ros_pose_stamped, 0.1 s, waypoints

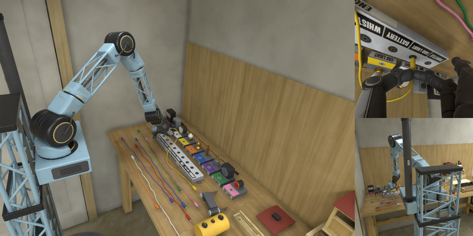R 726 289 78, 50 31 -81, -53 85 0, 0, tips 0 -11 159, 30 95 176, 0 7 161, -30 95 176. Base. Camera 112 -981 973, 42 77 -47, 89 -46 5
pose: {position: {x: 0.7262, y: 0.2892, z: 0.0777}, orientation: {x: -0.262, y: 0.914, z: 0.086, w: 0.296}}
gripper: {position: 0.0000}
thumb: {thumb_x: 0.0000, thumb_y: -0.0109, thumb_z: 0.1588}
index: {index_x: 0.0303, index_y: 0.0954, index_z: 0.1759}
middle: {middle_x: 0.0000, middle_y: 0.0065, middle_z: 0.1613}
ring: {ring_x: -0.0303, ring_y: 0.0953, ring_z: 0.1757}
base: {forward: 0.0000, left: 0.0000, turn_left: 0.000}

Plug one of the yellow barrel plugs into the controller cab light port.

pose: {position: {x: 0.7262, y: 0.2891, z: 0.0750}, orientation: {x: -0.255, y: 0.917, z: 0.089, w: 0.293}}
gripper: {position: 0.0007}
thumb: {thumb_x: 0.0000, thumb_y: 0.0139, thumb_z: 0.1388}
index: {index_x: 0.0303, index_y: 0.0964, index_z: 0.1753}
middle: {middle_x: 0.0000, middle_y: -0.0306, middle_z: 0.1273}
base: {forward: 0.0001, left: 0.0000, turn_left: 0.000}
